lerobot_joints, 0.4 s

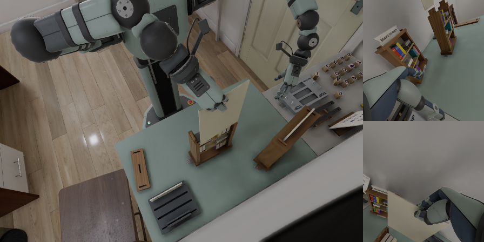R joints 131 26 83 92 63 -9 -4, 537 -4 469, 0 46 -89, 100 1 0, 0, tips 13 30 104, 20 41 105, 5 43 105, -8 36 47. L joints 133 74 19 96 24 -31 -89, 440 365 143, -17 -25 -95, -82 58 -1, 81, tips 12 10 103, 20 -89 104, 5 -90 106, -8 -34 55. Torso joints 778. Base. Camera 748 -182 891, -44 14 -89, 46 88 -9
{"right_j1.pos": 131.2, "right_j2.pos": 25.5, "right_j3.pos": 83.1, "right_j4.pos": 92.4, "right_j5.pos": 62.8, "right_j6.pos": -8.9, "right_j7.pos": -4.3, "right_grip.pos": 0, "right_thumb_x.pos": 12.6, "right_thumb_y.pos": 30.3, "right_thumb_z.pos": 104.4, "right_index_x.pos": 20.1, "right_index_y.pos": 41.3, "right_index_z.pos": 105.2, "right_middle_x.pos": 4.8, "right_middle_y.pos": 42.8, "right_middle_z.pos": 105.4, "right_ring_x.pos": -8.4, "right_ring_y.pos": 36.2, "right_ring_z.pos": 46.8, "left_j1.pos": 133.4, "left_j2.pos": 74.0, "left_j3.pos": 18.5, "left_j4.pos": 96.4, "left_j5.pos": 23.6, "left_j6.pos": -30.7, "left_j7.pos": -89.5, "left_grip.pos": 100, "left_thumb_x.pos": 12.4, "left_thumb_y.pos": 10.1, "left_thumb_z.pos": 103.3, "left_index_x.pos": 19.9, "left_index_y.pos": -89.1, "left_index_z.pos": 104.3, "left_middle_x.pos": 4.9, "left_middle_y.pos": -89.6, "left_middle_z.pos": 105.6, "left_ring_x.pos": -8.3, "left_ring_y.pos": -33.9, "left_ring_z.pos": 55.5, "t1.pos": 778.0, "forward.pos": 0.0, "left.pos": 0.0, "turn_left.pos": 0.0}

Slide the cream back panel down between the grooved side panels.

{"right_j1.pos": 131.9, "right_j2.pos": 24.4, "right_j3.pos": 82.8, "right_j4.pos": 93.8, "right_j5.pos": 65.5, "right_j6.pos": -7.0, "right_j7.pos": 1.8, "right_grip.pos": 0, "right_thumb_x.pos": 14.5, "right_thumb_y.pos": 43.9, "right_thumb_z.pos": 99.3, "right_index_x.pos": 18.8, "right_index_y.pos": 37.4, "right_index_z.pos": 103.6, "right_middle_x.pos": 4.9, "right_middle_y.pos": 37.5, "right_middle_z.pos": 102.5, "right_ring_x.pos": -8.3, "right_ring_y.pos": 35.5, "right_ring_z.pos": 47.4, "left_j1.pos": 139.6, "left_j2.pos": 79.4, "left_j3.pos": 18.7, "left_j4.pos": 104.7, "left_j5.pos": 24.1, "left_j6.pos": -24.2, "left_j7.pos": -90.5, "left_grip.pos": 82, "left_thumb_x.pos": 12.4, "left_thumb_y.pos": -3.0, "left_thumb_z.pos": 104.4, "left_index_x.pos": 19.8, "left_index_y.pos": -76.9, "left_index_z.pos": 105.3, "left_middle_x.pos": 4.9, "left_middle_y.pos": -80.4, "left_middle_z.pos": 105.1, "left_ring_x.pos": -8.8, "left_ring_y.pos": -34.1, "left_ring_z.pos": 55.1, "t1.pos": 778.0, "forward.pos": 0.0, "left.pos": 0.1, "turn_left.pos": 0.0}
